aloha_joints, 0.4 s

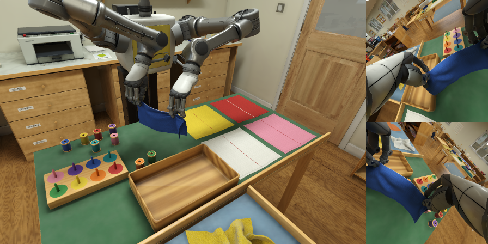R joints 110 59 -102 132 -97 96 -31, 439 -217 961, -1 0 -100, 52 -85 -1, 0, tips 19 51 132, 25 64 133, 4 54 136, -11 56 132. L joints 98 36 -90 110 69 -44 49, 586 -126 962, 0 0 -100, -52 85 0, 0, tips 21 -64 127, 25 -77 135, 5 -41 129, -11 -59 132. Torso joints 645. Base. Camera 1156 -494 1360, -69 47 -55, 55 84 4
[1.706, 0.624, -1.564, 1.925, 1.204, -0.773, 0.852, 0.00, 0.021, -0.064, 0.127, 0.025, -0.077, 0.135, 0.005, -0.041, 0.129, -0.011, -0.059, 0.132, 1.918, 1.036, -1.777, 2.297, -1.690, 1.671, -0.546, 0.00, 0.019, 0.051, 0.132, 0.025, 0.064, 0.133, 0.004, 0.054, 0.136, -0.011, 0.056, 0.132, 0.645, 0.000, 0.000, 0.000]

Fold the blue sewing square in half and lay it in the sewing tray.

[1.697, 0.617, -1.562, 1.921, 1.102, -0.871, 1.060, 0.00, 0.022, -0.084, 0.113, 0.022, -0.055, 0.128, 0.005, -0.040, 0.129, -0.011, -0.059, 0.132, 1.911, 1.140, -1.786, 2.274, -1.824, 1.586, -0.819, 0.00, 0.023, 0.083, 0.113, 0.023, 0.049, 0.127, 0.006, 0.039, 0.128, -0.011, 0.056, 0.132, 0.645, 0.000, 0.000, 0.000]
